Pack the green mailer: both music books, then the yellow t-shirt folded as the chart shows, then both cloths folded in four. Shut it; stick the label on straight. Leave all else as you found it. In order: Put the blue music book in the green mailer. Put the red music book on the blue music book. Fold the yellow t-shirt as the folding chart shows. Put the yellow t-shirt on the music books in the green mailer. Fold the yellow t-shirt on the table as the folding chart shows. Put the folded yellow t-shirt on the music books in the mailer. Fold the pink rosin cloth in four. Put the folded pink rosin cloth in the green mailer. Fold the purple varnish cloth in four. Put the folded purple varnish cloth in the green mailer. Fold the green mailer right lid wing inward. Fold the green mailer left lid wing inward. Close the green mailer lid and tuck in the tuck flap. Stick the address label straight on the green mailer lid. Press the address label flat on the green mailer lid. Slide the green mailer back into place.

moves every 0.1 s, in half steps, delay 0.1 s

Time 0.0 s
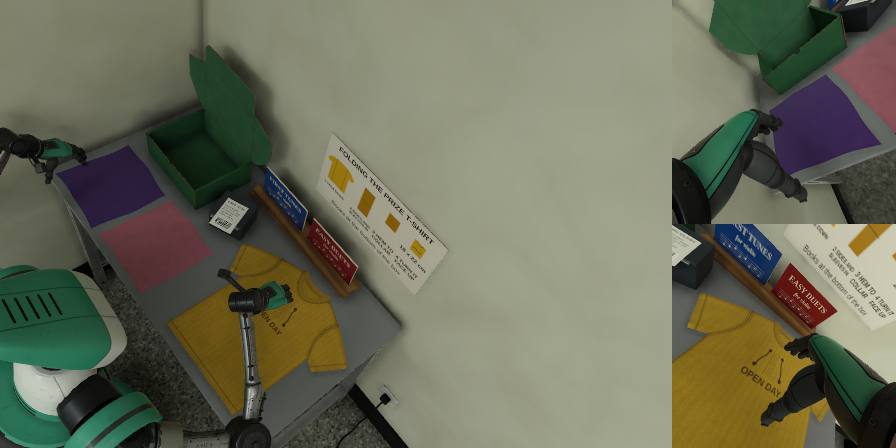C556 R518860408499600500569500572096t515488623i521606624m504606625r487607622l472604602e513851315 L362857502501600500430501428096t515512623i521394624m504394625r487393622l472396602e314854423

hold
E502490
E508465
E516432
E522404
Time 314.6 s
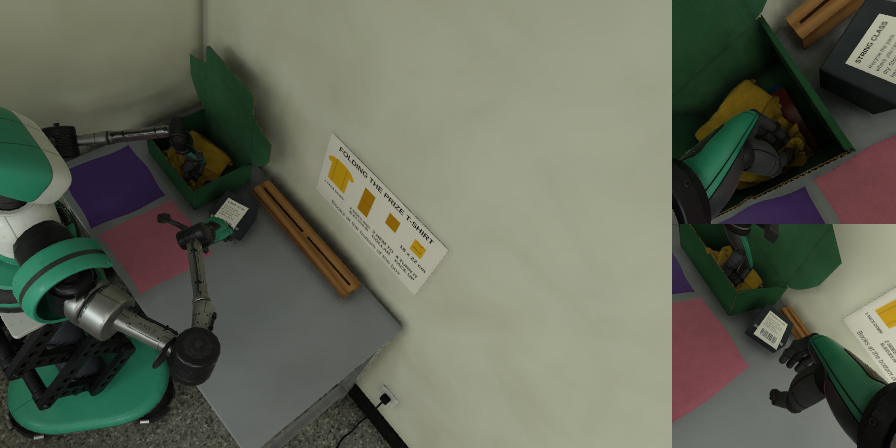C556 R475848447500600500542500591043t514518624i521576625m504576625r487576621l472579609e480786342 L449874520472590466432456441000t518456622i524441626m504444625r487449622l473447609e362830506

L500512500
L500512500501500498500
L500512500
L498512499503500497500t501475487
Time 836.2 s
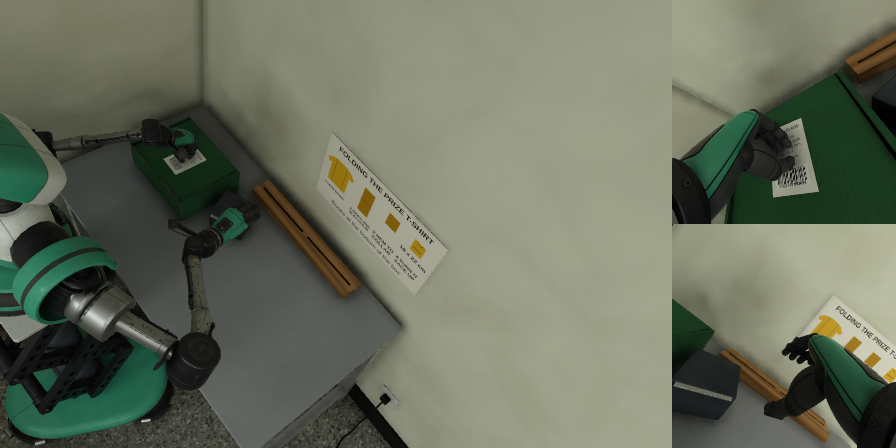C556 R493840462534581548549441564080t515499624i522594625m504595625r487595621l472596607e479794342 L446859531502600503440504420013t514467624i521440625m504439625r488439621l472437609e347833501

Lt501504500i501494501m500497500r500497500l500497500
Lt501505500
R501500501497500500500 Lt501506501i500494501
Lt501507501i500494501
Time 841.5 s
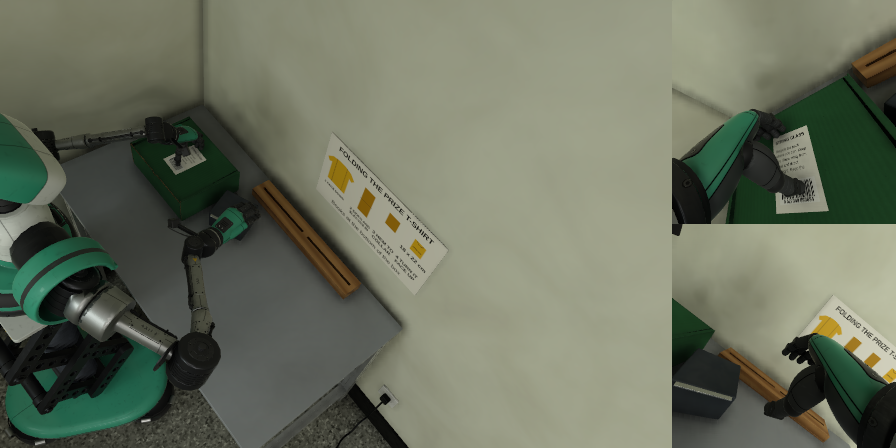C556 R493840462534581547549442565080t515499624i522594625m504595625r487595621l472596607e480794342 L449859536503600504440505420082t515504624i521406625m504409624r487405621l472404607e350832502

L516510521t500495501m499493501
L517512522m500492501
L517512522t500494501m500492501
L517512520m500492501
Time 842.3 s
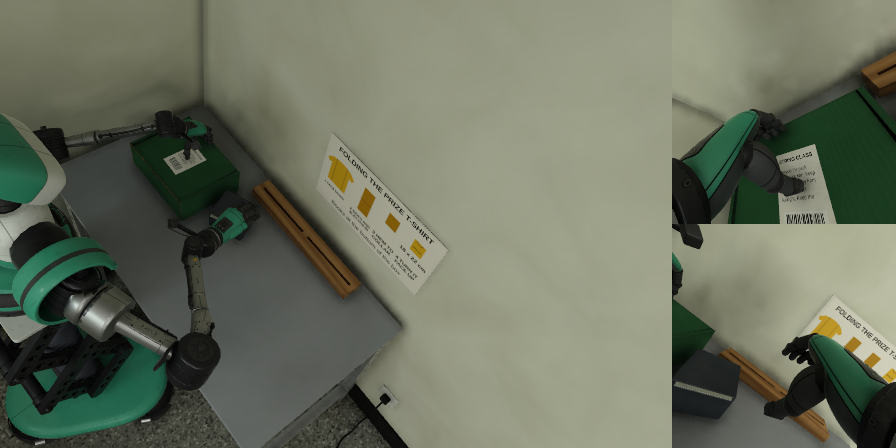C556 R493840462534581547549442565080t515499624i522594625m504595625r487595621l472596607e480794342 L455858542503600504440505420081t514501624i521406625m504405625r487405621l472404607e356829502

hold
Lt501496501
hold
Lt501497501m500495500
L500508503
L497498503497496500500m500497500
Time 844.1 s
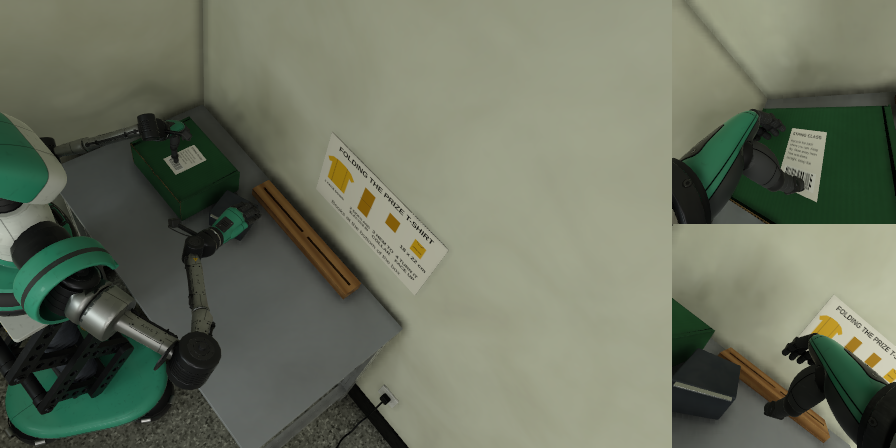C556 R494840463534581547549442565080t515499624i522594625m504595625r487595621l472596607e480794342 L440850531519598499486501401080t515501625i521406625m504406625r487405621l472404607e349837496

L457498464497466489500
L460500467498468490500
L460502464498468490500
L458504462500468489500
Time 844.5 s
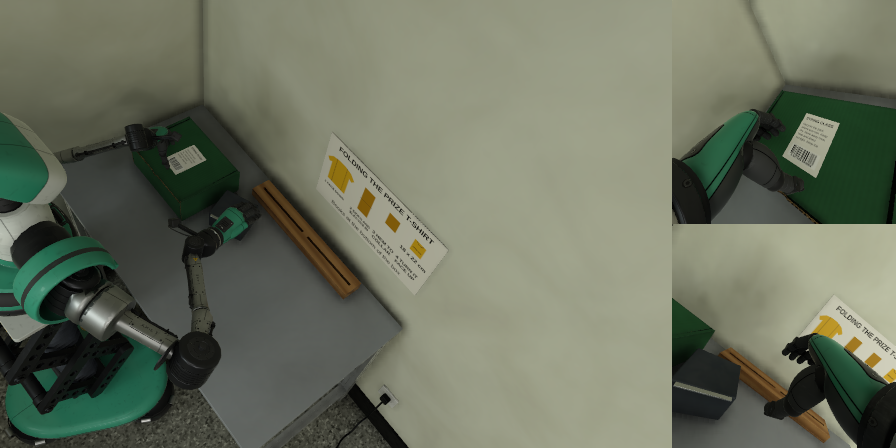C556 R494840463534581547549442565080t515499624i522594625m504595625r487595621l472596607e480794342 L432850524527596503510500401080t515501625i521406625m504406625r487405621l472404607e344841491

L457506461503468489500
L456510460504466487500
L458512460504466487500
L460514461504468487500
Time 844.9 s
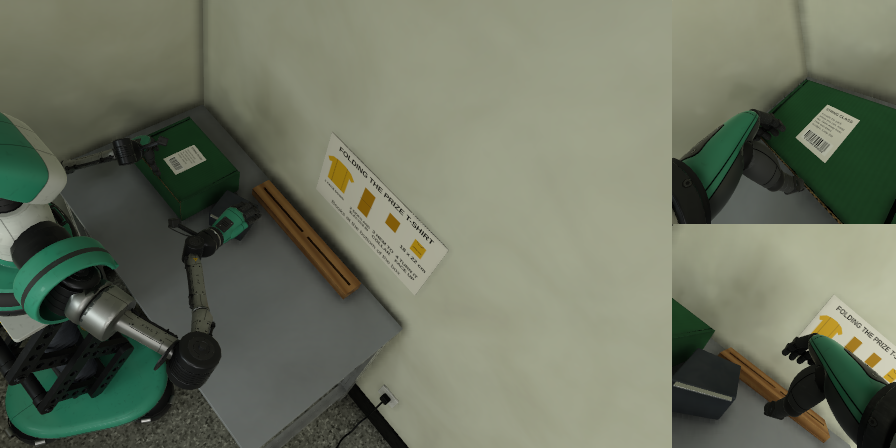C556 R493840463534581547549442565080t515499624i522594625m504595625r487595621l472596607e480794342 L422852515535593514536500407080t515501625i521406625m504406625r487405621l472404607e339846484

L466514467505470489500
L471516472504472490500e487518456
L480520481504472493500e496520446
L488524486504474493500e502518446
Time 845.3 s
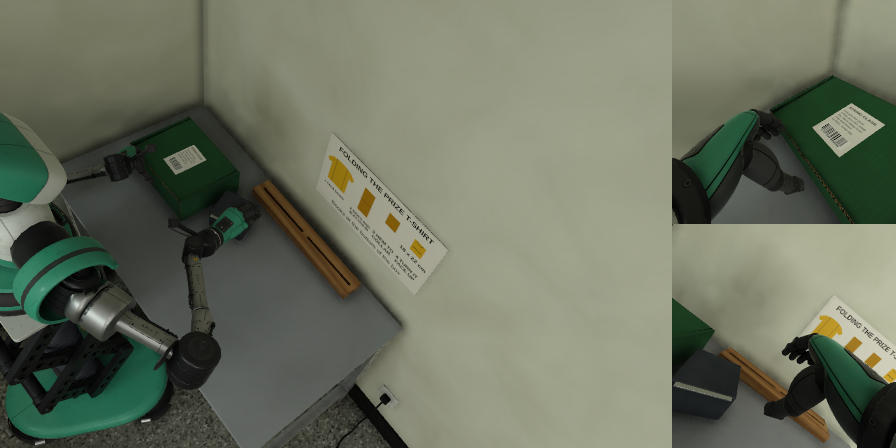C556 R493840463534581547549442565080t515499624i522594625m504595625r487595621l472596607e480794342 L417855511538590523553500415080t515501625i521406625m504406625r487405621l472404607e336850474

L494534492506476494500
L497548494506476494500
L499554496504478496500
L499554496503484497500
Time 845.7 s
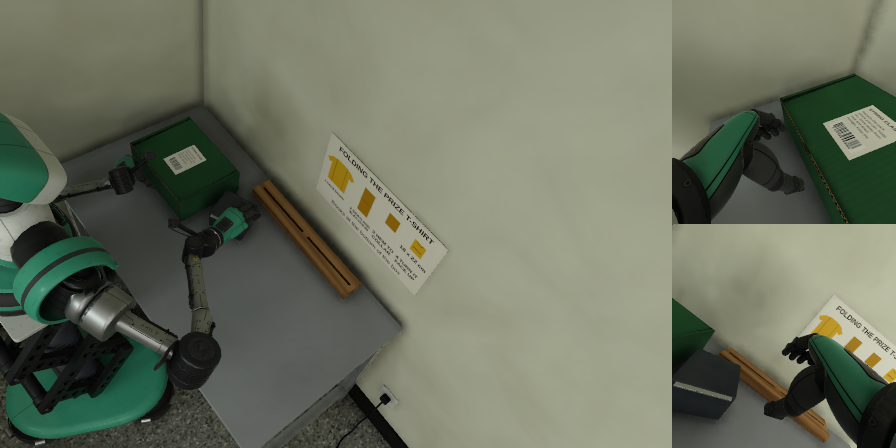C556 R494840463534581547549442565080t515499624i522594625m504595625r487595621l472596607e480794342 L416864510537587532566500425080t515501625i521406625m504406625r487405621l472404607e336852467

L501544496503490497500
L504532501501494499500
L507520507
L510512510
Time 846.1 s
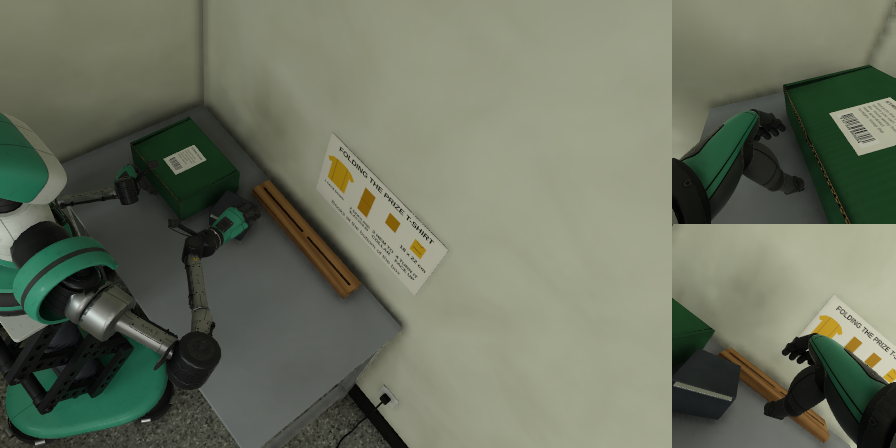C556 R494840463534581547549442565080t515499624i522594625m504595625r487595621l472596607e480794342 L417871510536586535570500429080t515501625i521406625m504406625r487405621l472404607e336853464

L510506507
hold
L501500501
hold
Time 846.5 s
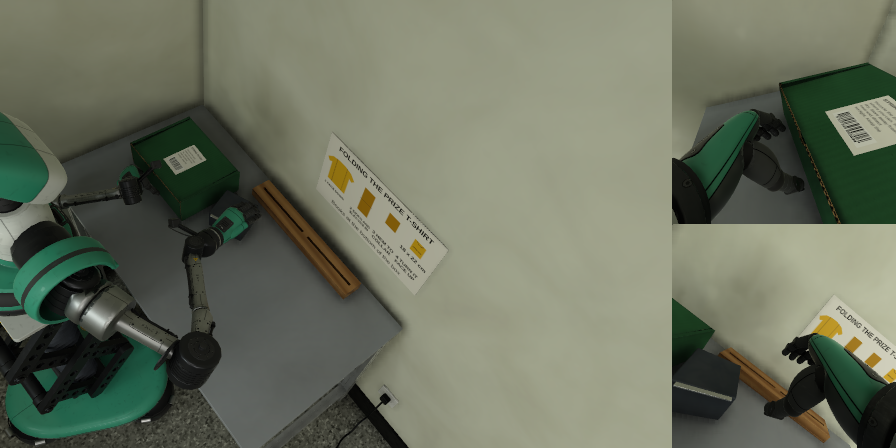C556 R494840463534581547549442565080t515499624i522594625m504595625r487595621l472596607e480794342 L418872511536586535570500429080t515501625i521406625m504406625r487405621l472404607e337853465

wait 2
L500500503
L503500503
L506500506
L507498507
L506498508
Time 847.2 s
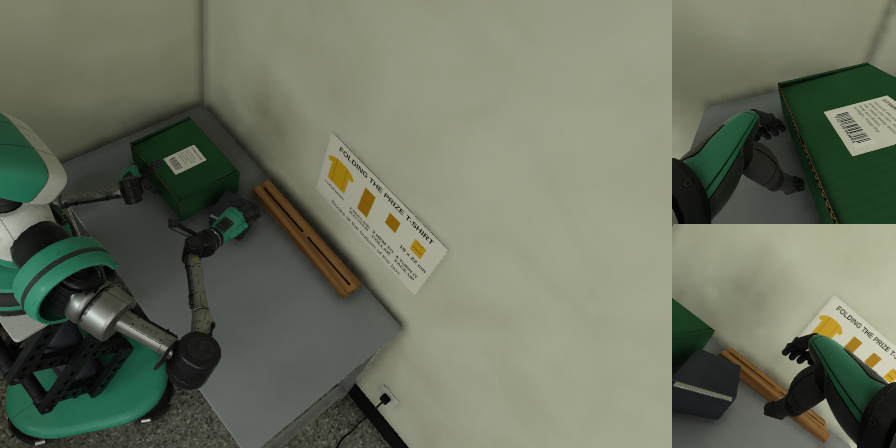C556 R494840463534581547549442565080t515499624i522594625m504595625r487595621l472596607e480794342 L419872512536587535570500429080t515501625i521406625m504406625r487405621l472404607e338852465

L507500507
L509500508
L509500508
L507498510
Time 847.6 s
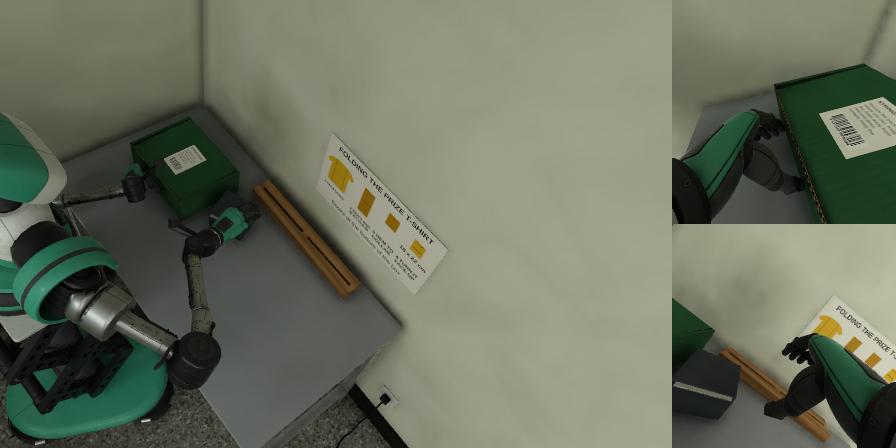C556 R494840463534581547549442565080t515499624i522594625m504595625r487595621l472596607e480794342 L421872514536587535570500429080t515501625i521406625m504406625r487405621l472404607e340852466

L509500508
L510500510t501500499e509498511
L510500510
L507500510
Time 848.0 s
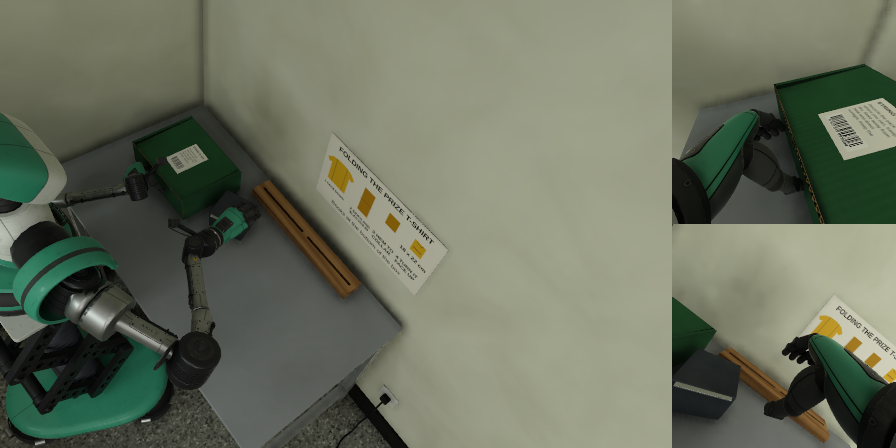C556 R493840463534581547549442565080t515499624i522594625m504595625r487595621l472596607e480794342 L422872516536587535570500429080t514501624i521405625m504406625r487405621l472404607e342852467

L509498508
L509498508
L510500510
L509500508t502501501
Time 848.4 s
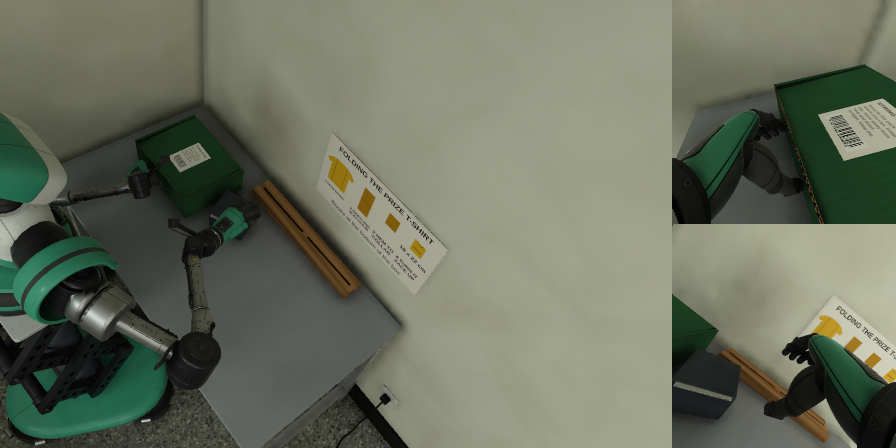C556 R493840463534581547549442565080t515499624i522594625m504595625r487595621l472596607e480794342 L424872518536587535570500429080t514501624i521405625m504406625r487405621l472404607e343852468

L509500508
L507500510t502500501
L507500510
L507500510
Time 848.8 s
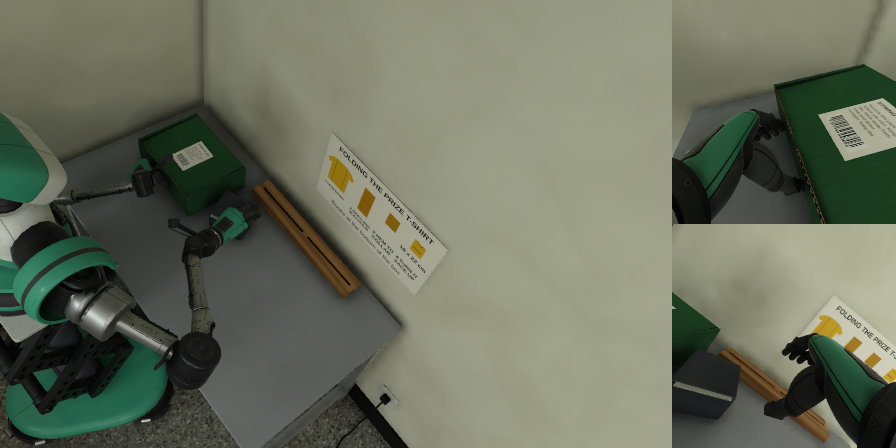C556 R494840463534581547549442565080t515499624i522594625m504595625r487595621l472596607e480794342 L426872519536587535570500429081t515502625i521406625m504406625r487405621l472404607e345851469

L510500510
L510500510t501499500i500501500
L510500510t500494501i500504501m500502500
L507500510t500493501
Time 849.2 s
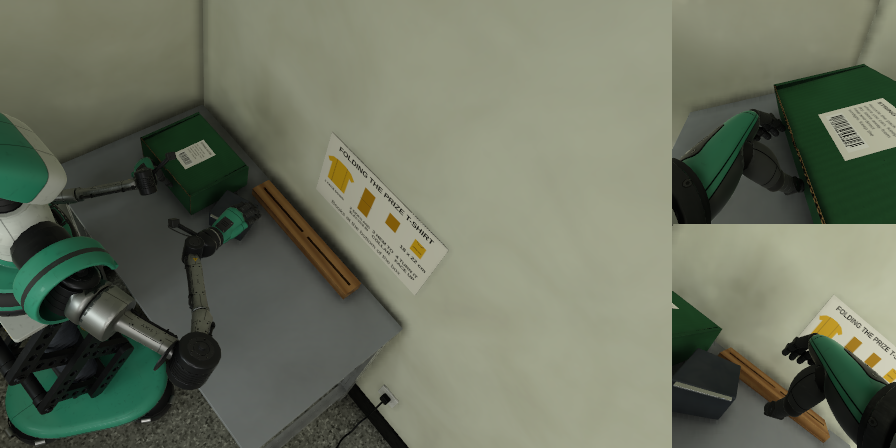C556 R493840463534581547549442565080t515499624i522594625m504595625r487595621l472596607e480794342 L427872521536587535570500429081t515501625i521406625m504406625r487405621l472404607e347851469

L507500510
L509500508t501498500
L507500507i501500500
L507500507t501501500
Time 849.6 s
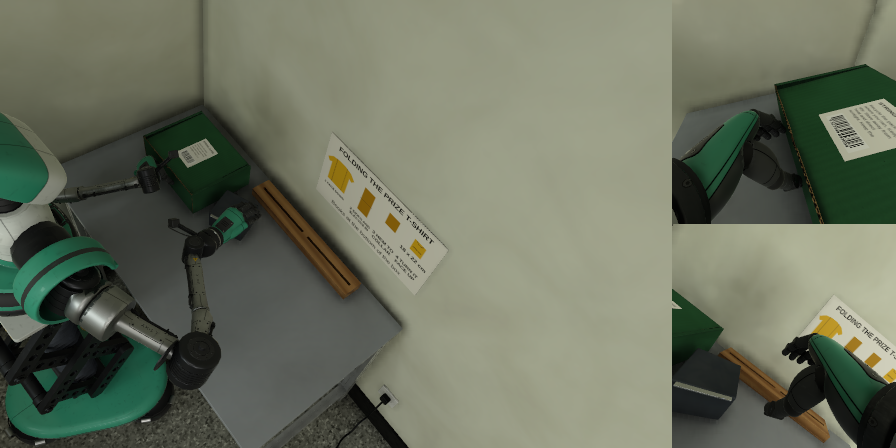C556 R493840463534581547549442565080t515499624i522594625m504595625r487595621l472596607e480794342 L429872523536587535570500429073t514496625i520409626m504407625r487405621l472404607e349850470

L506500506t501502500i500499500m500499500
L504500504i500498500
L503500503t501502500
hold
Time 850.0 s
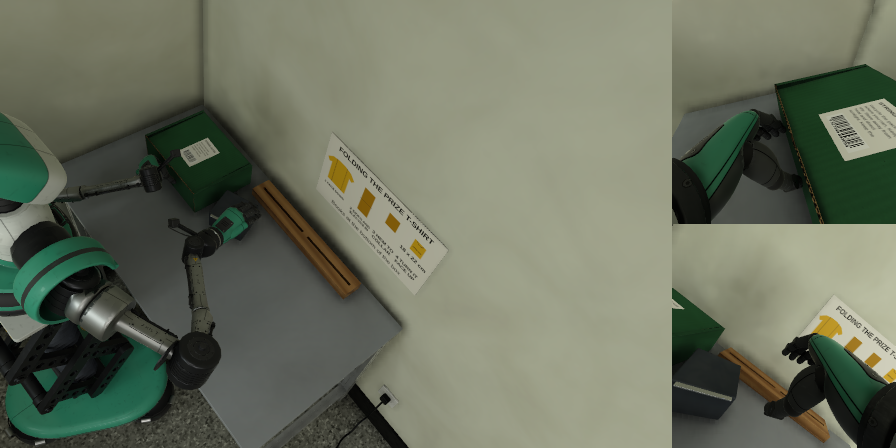C556 R493840463534581547549442565080t515499624i522594625m504595625r487595621l472596607e480794342 L430872524536587535570500429075t514497625i521408626m504407625r487405621l472404607e349850470

Lt501499500i500501500
Lt501496500i500502500m500501500
Lt501495500i500503500
L499498499t501497500
L491496494t501501500i501500500
L484494490t501506500i501496500m500498500r500499500l500499500
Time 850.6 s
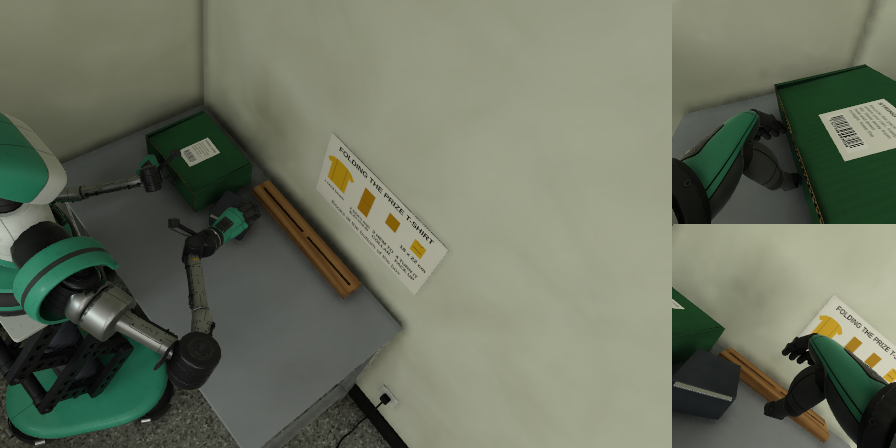C556 R494840463534581547549442565080t515499624i522594625m504595625r487595621l472596607e480794342 L430872524536586535570500429071t515494625i521410626m504407625r487405621l472404607e349850470

L477492483t500508499i500494499m500497500l500499499
L474488481501502499500t500507499i500495499m500496500r500498500l500498499e472504498
L473486479e470504499
L473478485501500499500t500504500i500497500m500497500r500497500l499496498
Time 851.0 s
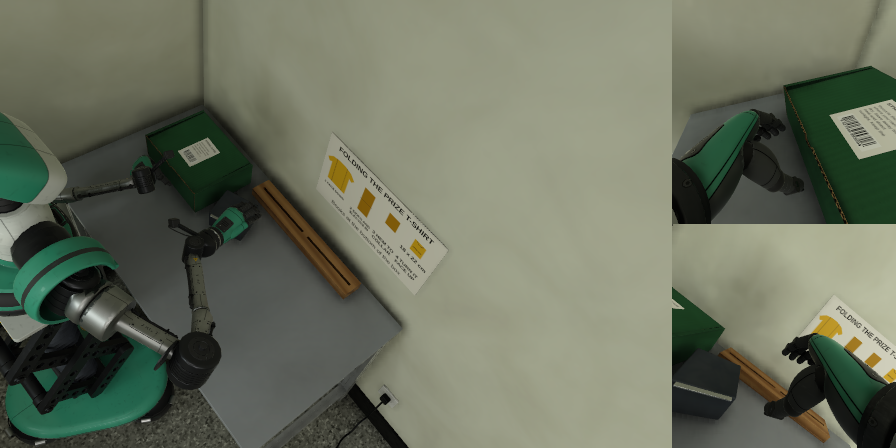C556 R494840463534581547549442565080t515499624i522594625m504595625r487595621l472596607e480794342 L425869520537586535569500428084t515502624i521404625m504404625r487403621l473404607e344851469

L472468489500502497500
L470454496498504493500t501503500i500497500m500497500r500497500l499496498
L465440505498504490500
L463426512497504489500t500503500i500498500m500497500r500497500l499495497
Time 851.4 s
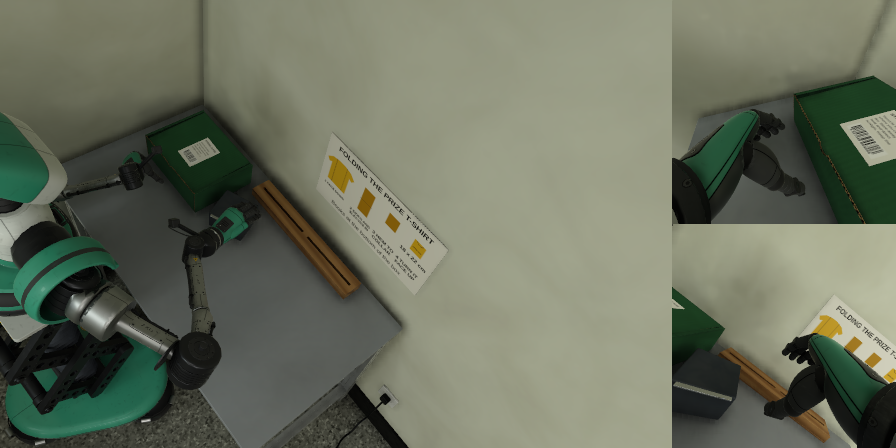C556 R494840463534581547549442565080t515499624i522594625m504595625r487595621l472596607e480794342 L418860519541584534568496427090t515506624i521400625m504401626r487400622l472403606e338852469

L463420515497504489500t500502500
L468422519497504489500t500502500i500498500m500498500l500496498
L472428523497502489500
L476434524498500490500t500501500m500498500r500499500l500496498
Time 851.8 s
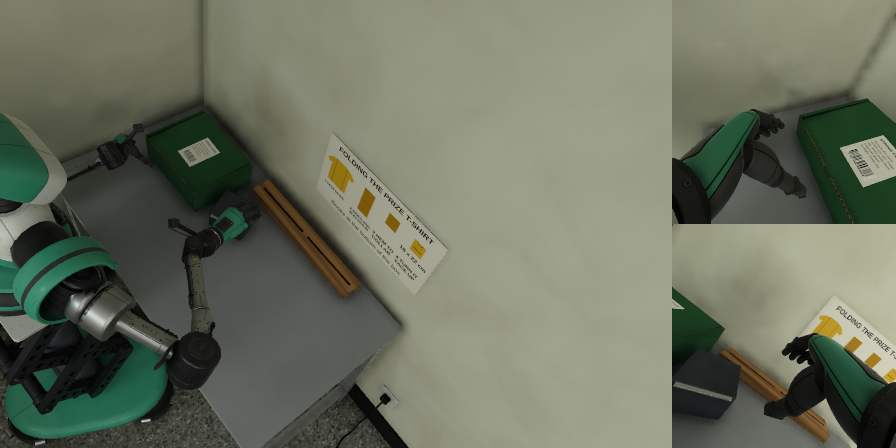C556 R494840463534581547549442565080t515499624i522594625m504595625r487595621l472596607e480794342 L412844522549581531565489425096t515508624i521398625m504398626r487398622l473401605e336851472

L478436526500500489500m500499500e516498504
L479436527500502489500t500501500i500499500m500499500r500498500l499498499e518498504
L479436530500502489500
L481440529500500489500t500501500m500499500l500499499
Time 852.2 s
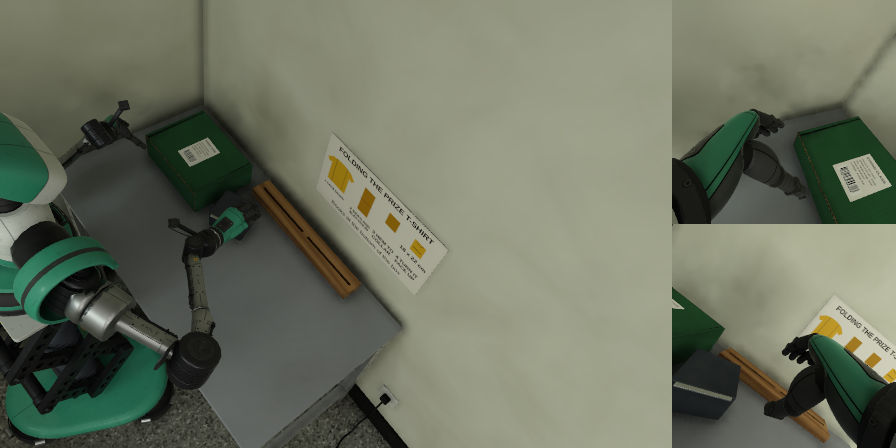C556 R494840463534581547549442565080t515499624i522594625m504595625r487595621l472596607e480794342 L407829528557577530563483424096t515509624i521397625m504397626r487396622l472398604e339850474

L482448527500500489500
L483454523500500492500t500501500i500499500m500498500r500499500l500498499
L486464517500500494500m500499500e520496508
L492476511501500496500e518498498
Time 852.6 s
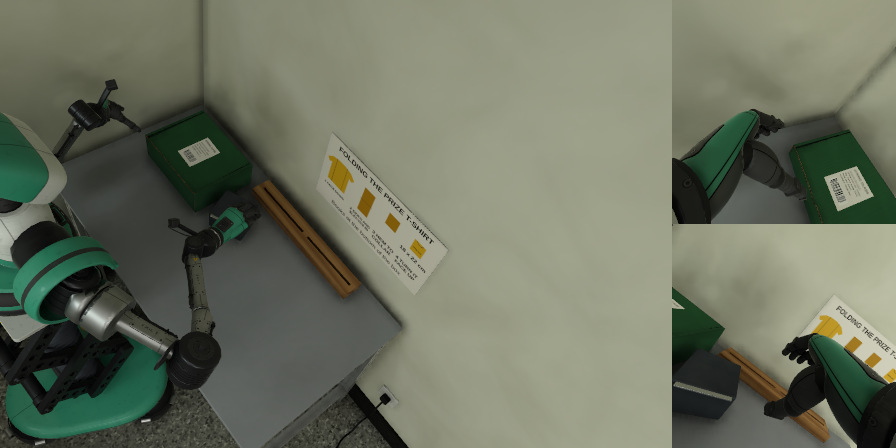C556 R494840463534581547549442565080t515499624i522594625m504595625r487595621l472596607e480794342 L404821532561573530562479424096t515510624i521397625m504396626r487395622l472398604e343849477

L497488506
hold
hold
hold
